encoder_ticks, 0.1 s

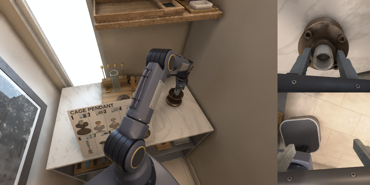R joints -24 -11 -25 110 -25 81 4, 313 -319 1112, 0 0 -100, 0 -100 0, 110. L joints 17 55 -3 62 -19 58 -53, 587 388 846, 0 0 -100, 69 72 0, 49. Torso joints 531. Base. Head 54 50. Camera 18 62 1541, 38 52 -77, 81 -59 0
1779,1928,1767,3295,1767,2965,2089,110,2244,2676,2011,2750,1829,2708,1440,49,531,0,0,2048,2661,2617

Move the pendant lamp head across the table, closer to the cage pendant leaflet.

1779,1928,1767,3295,1767,2965,2089,110,2243,2673,2011,2756,1829,2701,1442,49,531,0,0,2048,2659,2616
